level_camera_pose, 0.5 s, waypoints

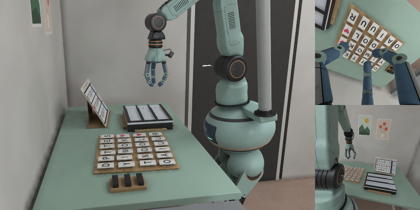R -8 252 1309, 0 100 0, 18 0 -98, 42, tips 0 -49 147, 17 10 147, -17 10 147. Base. Camera 541, 0 26 97, 100 0 0
R498563577500600500518500402042t500500500i500500500m500500500 B500500500

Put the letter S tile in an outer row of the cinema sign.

R488570581500600500464500407042
